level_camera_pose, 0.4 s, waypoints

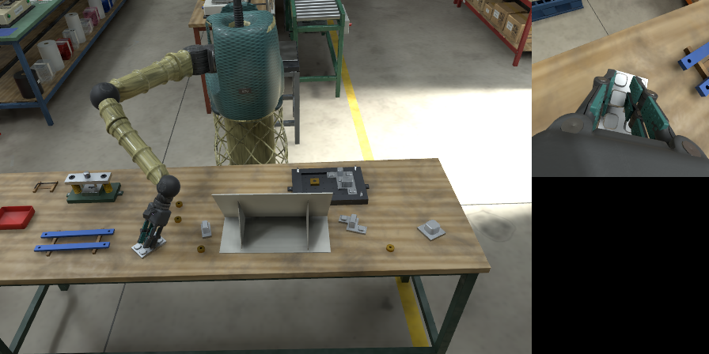R -516 1225 1115, -43 79 -43, -71 0 70, 26. Base. Camera 1276, -3 64 77, 100 5 0
R371806529457579457429500570026 B500500500

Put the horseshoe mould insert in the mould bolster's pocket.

R371803529457579456429500570000
